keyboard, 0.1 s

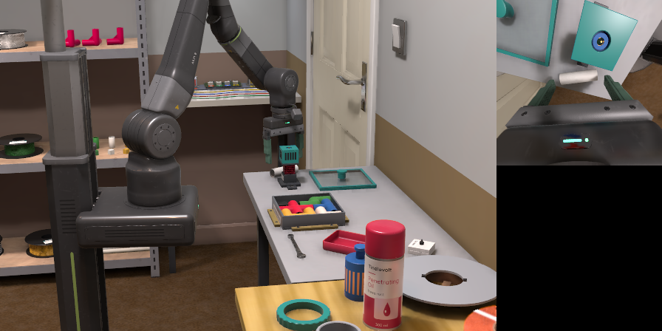R 96 594 2096, 2 100 0, -87 2 -48, 96. Base. Camera 654, 0 28 96, 100 2 0

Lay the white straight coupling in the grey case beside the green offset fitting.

> f2 w2 q1
